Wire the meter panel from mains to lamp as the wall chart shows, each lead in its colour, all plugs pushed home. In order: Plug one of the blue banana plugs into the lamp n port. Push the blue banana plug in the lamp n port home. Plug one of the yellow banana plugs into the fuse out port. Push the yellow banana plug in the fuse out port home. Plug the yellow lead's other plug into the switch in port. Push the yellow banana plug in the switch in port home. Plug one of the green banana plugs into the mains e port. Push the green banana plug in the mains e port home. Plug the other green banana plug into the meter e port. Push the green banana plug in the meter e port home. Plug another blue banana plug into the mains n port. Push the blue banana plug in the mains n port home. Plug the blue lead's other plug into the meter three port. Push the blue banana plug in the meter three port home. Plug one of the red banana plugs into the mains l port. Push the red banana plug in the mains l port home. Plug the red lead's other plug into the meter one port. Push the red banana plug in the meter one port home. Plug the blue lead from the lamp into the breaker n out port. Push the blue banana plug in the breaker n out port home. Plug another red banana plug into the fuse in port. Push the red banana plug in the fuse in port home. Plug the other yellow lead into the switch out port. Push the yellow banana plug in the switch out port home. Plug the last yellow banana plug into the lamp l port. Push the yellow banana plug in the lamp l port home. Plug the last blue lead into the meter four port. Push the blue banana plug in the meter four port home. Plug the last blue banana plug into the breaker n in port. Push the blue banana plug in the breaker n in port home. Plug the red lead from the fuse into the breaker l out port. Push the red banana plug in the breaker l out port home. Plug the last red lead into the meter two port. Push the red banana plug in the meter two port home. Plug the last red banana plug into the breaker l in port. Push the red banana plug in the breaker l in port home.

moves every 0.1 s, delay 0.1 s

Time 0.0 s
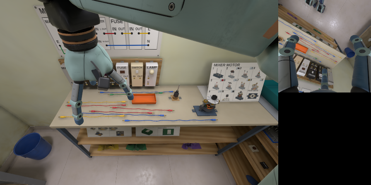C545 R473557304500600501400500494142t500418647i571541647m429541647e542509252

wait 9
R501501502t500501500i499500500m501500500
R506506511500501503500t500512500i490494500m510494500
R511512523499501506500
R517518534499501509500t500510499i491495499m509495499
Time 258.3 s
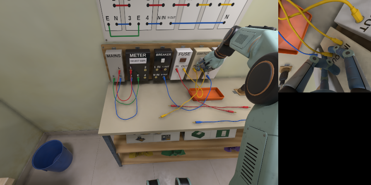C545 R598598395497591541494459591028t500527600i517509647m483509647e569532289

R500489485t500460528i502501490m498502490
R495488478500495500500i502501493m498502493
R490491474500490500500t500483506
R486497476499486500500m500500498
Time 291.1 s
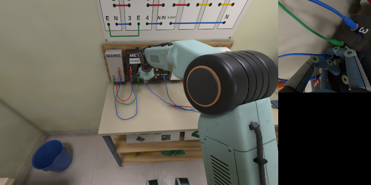C545 R509615392499591541499459591025t500528600i512508641m483509642e536531288

Rt500500502i510500505
Ri507502504m500500502
Ri502502502m501500502
R500500499i498502501
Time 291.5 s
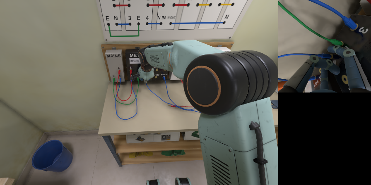C545 R509615392499591541499459591030t500528602i519508646m482509644e536531288

R501498494500499500500i496502500
R501496488500497500500i497501500
R501495485500497500500i499500499
R501496486500497500500i501499500
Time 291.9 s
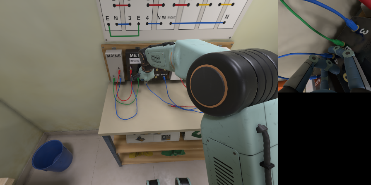C545 R510614388498591541496459591028t500528602i516510646m483509646e538527284

R501498492
hold
R500500500
hold
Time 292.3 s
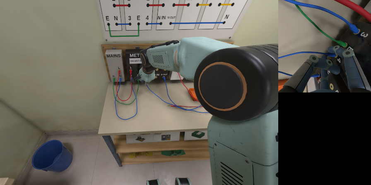C545 R510613385497591541494459591028t500528602i517509646m483509646e538526282

Ri492496501m508496501
Ri484491491m516491491
Ri484491491m516491491
Ri484491489m516492489
Ri484493489m517494489
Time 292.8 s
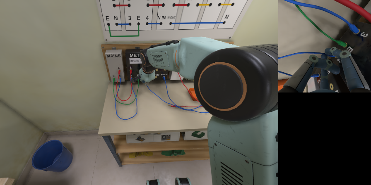C545 R510613386497591541494459591015t500528602i508503643m491503643e538526283

Ri483495489m517496489
hold
Rt500500498
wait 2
R500499503
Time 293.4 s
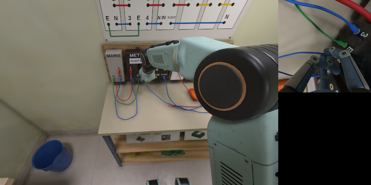C545 R510613386497591541494459591014t500528600i508501642m492501642e538526283

R500499507499501499500
R499500512
R498500516
R499500517
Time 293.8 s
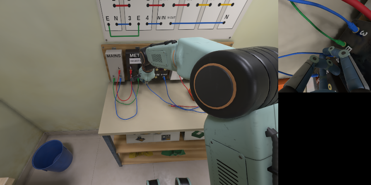C545 R510613388498592540495460592015t500528600i508496640m491496640e537528285

R499500517
Rt500500502
Rt500499500i483507494m517507494
R500499506
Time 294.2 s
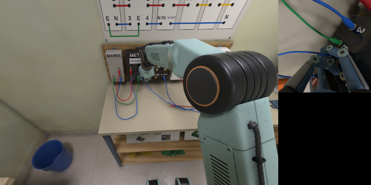C545 R509613392498592539495461592019t500528601i508491639m491492638e536531289

Rt500500499
R500499505
R500499500
R500499496
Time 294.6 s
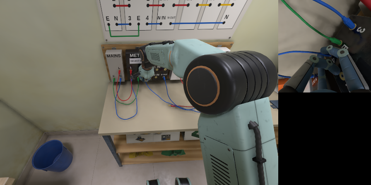C545 R510613392498592540495460592018t500528600i508492639m491492638e537531289

R500499496
hold
hold
hold
Ri509505501m491505501
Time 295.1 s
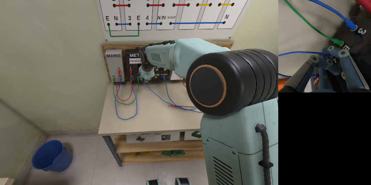C545 R510613390498592540495460592015t500528600i508497641m491497641e537529287

Rt500500499i508504499m492504499
Ri508504499m492505499
Ri510505501m491505500
Rt500500501i506507504m494507504
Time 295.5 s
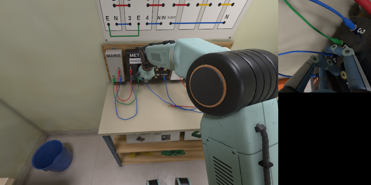C545 R510613391498592540495460591024t500528599i516500640m484501640e537529287

Ri500507504m501505504
Rt500500502i497505503m505503503
Rt500500502i497503503m504502503
Rm501502503
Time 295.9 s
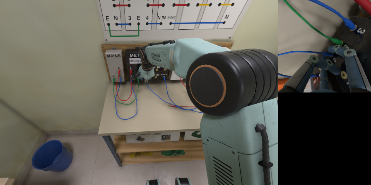C545 R510613391498592540495460591028t500528601i518509645m483508644e537529287

hold
Ri499500500m500501501
hold
R500499499t500490511i511507500m489507500
R500494493t500467526i506504497m494504497
R502489485500501500500t500455528i510506488m490506488
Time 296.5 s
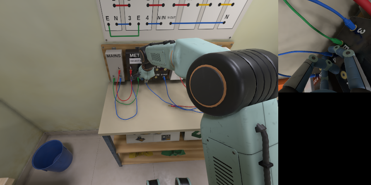C545 R510612390498592540495460591032t500522609i522512647m478512646e537528285

R510486476500504500500i505503487m495503487
R519487471500508500500i502501490m498501490
R529493472499513500500i495497496m505497496
R536500474499517500500
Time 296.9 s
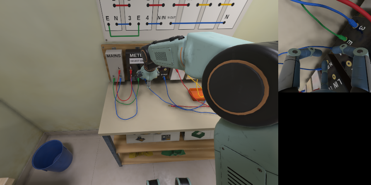C545 R514607381500591541501459591036t500482633i526515634m474515634e540522278

R539504476499518500500t500502499i496498499m504498499
R539504477499518500500t500509495i491495494m509495494
R540503479498518500500t500515490i483490487m517490487
R541504482498518500500t500515489i481489485m519489485
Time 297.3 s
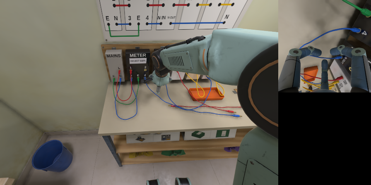C545 R531608370510592539525460588024t500484631i519511631m481511631e545516269

R542504484499518499500t500491505i503502506m497502506
R543504485499518499500i507504509m493504509
R543504486499518500500i508505508m492504508
R543504487499518500500i504502503m496502503
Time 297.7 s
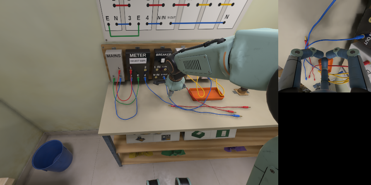C545 R550610362520592533548462579013t500485631i513507630m487508630e548514264

R544504487499519500500
R544503487499519500500
R544504487499518500500
R543504487499518500500
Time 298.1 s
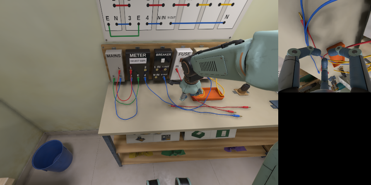C545 R572612355528593524571463560022t500481633i516509632m484509632e552513263

R543504487499518499500
R544504487499518499500
R544504488500518500500
R544504487500518500500
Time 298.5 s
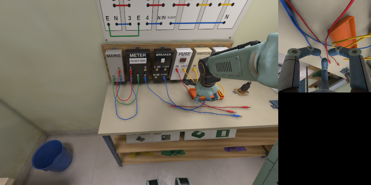C545 R589613350532593516583464542022t500481633i516509633m484509633e554514265

R543504487499518500500
R544503487499518500500
R543504486500517500500
R541504486500517500500
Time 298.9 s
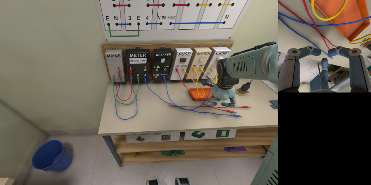C545 R611615343534594505593466514022t500481633i516509633m484509633e561517269

R540504485500517500500
R538503486500516500500
R530502489500512499500
R521502492499509499500
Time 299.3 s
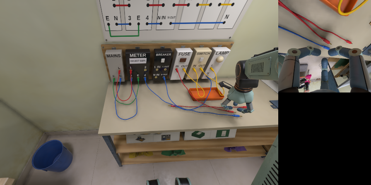C545 R628617336533594497594466491022t500481633i516509633m484509633e567519272

R510501496
R503500499500501500500
hold
hold
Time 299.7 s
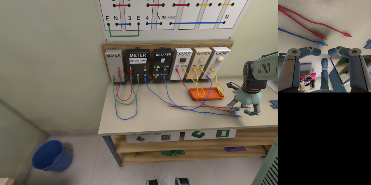C545 R633617335533594495593466485022t500481633i516509633m484509633e568520273

Rt500505504
Rt500510505
Rt500517497
Rt500522487
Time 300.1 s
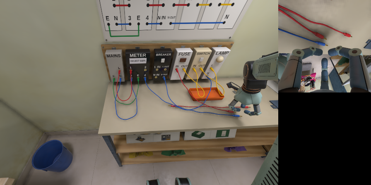C545 R633617335533594495593466486015t500491636i516509633m484509633e568520273

Rt500521486
Rt500519484
Rt500517482
Rt500515481
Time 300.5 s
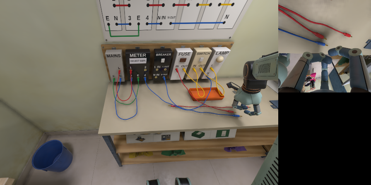C545 R632617335533594495593466486019t500515618i516509633m484509633e568520273

Rt500511486
hold
Rt500502497
hold
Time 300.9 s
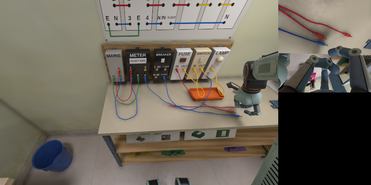C545 R632617335533594495593466486028t500528602i516509633m484509633e568520273

R497500500t500500501
R483497502500499500500
R468494504500498500500
R461493504500498500500
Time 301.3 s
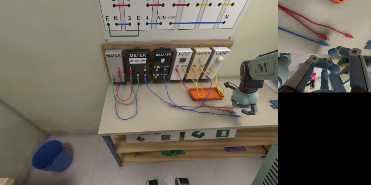C545 R627616335534594495593466487028t500528602i516509633m484509633e566519272

R463494504500498500500
R477496503t500500498
hold
hold
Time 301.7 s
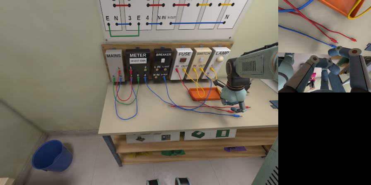C545 R615614337534594496593465489028t500528601i516509633m484509633e561516269

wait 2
Rt500500501
hold
Rt500500502
Rt500500501
hold
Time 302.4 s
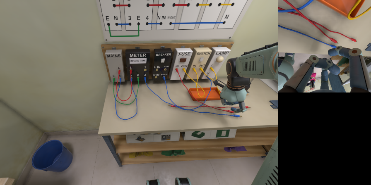C545 R615614337534594496593466489028t500528602i516509633m484509633e561516269

Rt500500498i492496502m508496502
hold
Ri492496502m508496502
Ri492495501m508495501
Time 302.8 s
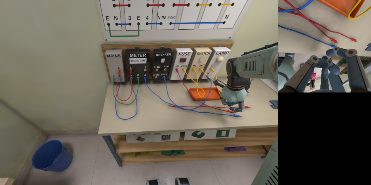C545 R615614337534594496593466489019t500528601i510506635m490506635e561516269

Ri492495501m508495501
Rt500500501i492495500m508495500
Ri491495498m509495498
Rt500500502i489495495m511495495
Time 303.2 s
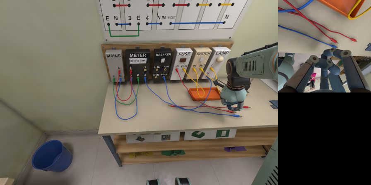C545 R615614337534594496593466489011t500528601i506501638m494501638e561516269

Ri487495494m512495494
Rm513496493
Rt500500498
Ri488498493
hold
R500501500
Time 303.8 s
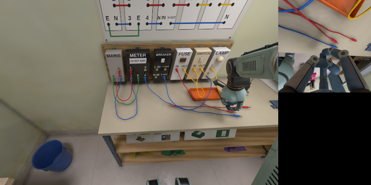C545 R615614337534594496593466489011t500528601i505497640m495498639e561516269

R501509500500501500500
R501517500500502500500t500500501
R502525500500502500500
R503529499500502500500t500500502
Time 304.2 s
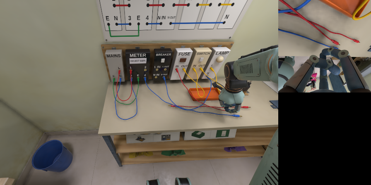C545 R616621337534594495593466487011t500528601i505497640m495498639e562518272

R502525499500502500500
R501517500
R500510500t500500498
R500506500
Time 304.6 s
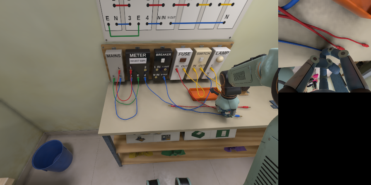C545 R616629337534594494593466485011t500528602i505497639m495498639e564521276

hold
R499503499
hold
Rt500500501
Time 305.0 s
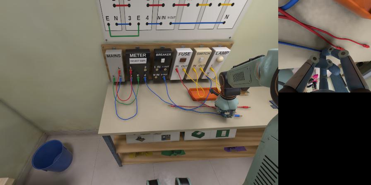C545 R616630337534594495593466485011t500528600i505498639m494497639e564521276

R499503499i488498493
R493503498t500500502
R486503497
R480503495
R475502495t500500498
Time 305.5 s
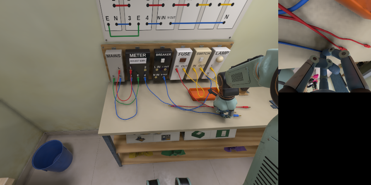C545 R612630336534594495593466485010t500528603i505500639m495498640e562520275

R473502495
R473503494
R474502494
R474502494
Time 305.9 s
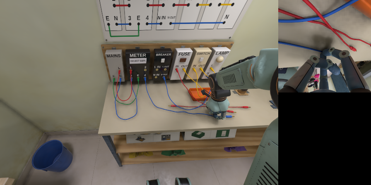C545 R601630334534594495593466485010t500528601i505500640m495498640e558518271

R474502495t500500501
R474502495
R479502495t500500502
R485502496
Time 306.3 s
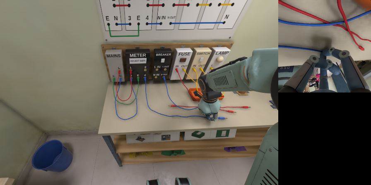C545 R591630332534594495593466485010t500528601i505500640m495498640e555516269

R492502498
Rt500500498
hold
hold
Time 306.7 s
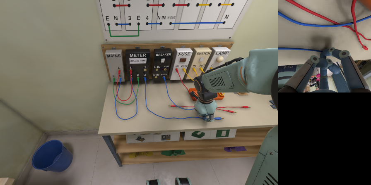C545 R588630331534594495593466485010t500528602i505500640m495498640e554516269

hold
R499494500t500476525i507507494m494508492
R499484500t500454532i514512491m483515494
R500475500i512511493m487512496
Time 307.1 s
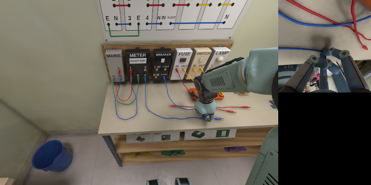C545 R588628331534594495593466485005t500516616i507503636m493501635e554515266

R500470500i507505498m493506498
R500475500t500491502m500500499
R500483501i500499501
R500492500
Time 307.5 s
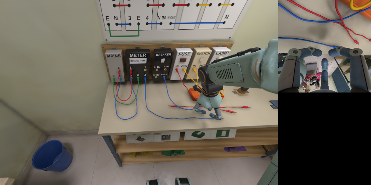C545 R588617331533594495593466485022t500483632i517510632m483510632e553513262

hold
hold
hold
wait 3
R515502500500499500500
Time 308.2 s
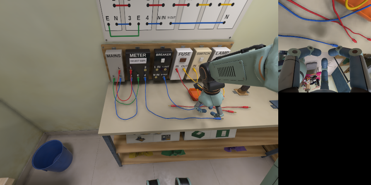C545 R588615331533594494593466485022t500481632i517509632m483509632e553512261

R529504500500497500500
R534504500500496500500
R531504500500496500500
R518503500
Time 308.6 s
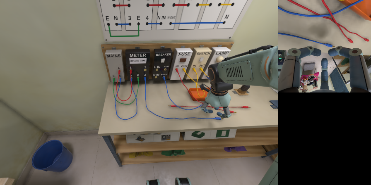C545 R599617331533594496594466489022t500481632i517509632m483509632e556513263

R506501500
hold
hold
Rt500505504
Rt500510505
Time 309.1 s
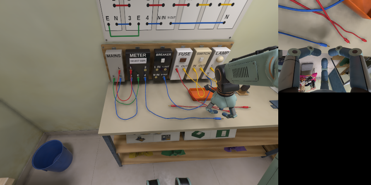C545 R603617331534594496594466490022t500481632i517509632m483509632e557514263

Rt500516497
Rt500521487
Rt500521486
Rt500519484
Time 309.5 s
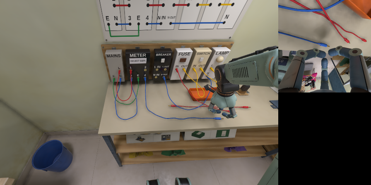C545 R603617331534594496594466490010t500499630i517509632m483509632e556514263

Rt500517482
Rt500515482
Rt500511486
hold
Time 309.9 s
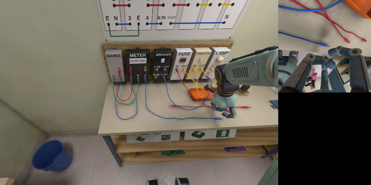C545 R603617331534594496594466490024t500522608i517509632m483509632e556514263

Rt500502497
hold
R500501500t500500501
R500507500500499500500
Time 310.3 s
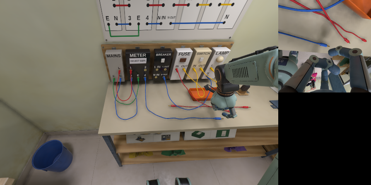C545 R603617331534594496594466490028t500528601i517509632m483509632e556514263

R501515499500498500500
R501523498500497500500
R502526498500497500500
R501522499t500500498
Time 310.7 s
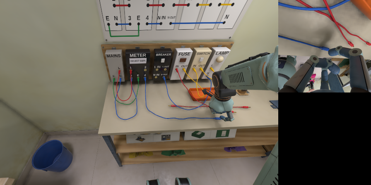C545 R603626331534594497594466494028t500528602i517509632m483509632e558515267

R501517499500499500500
R500510499
R500505500
R500503500
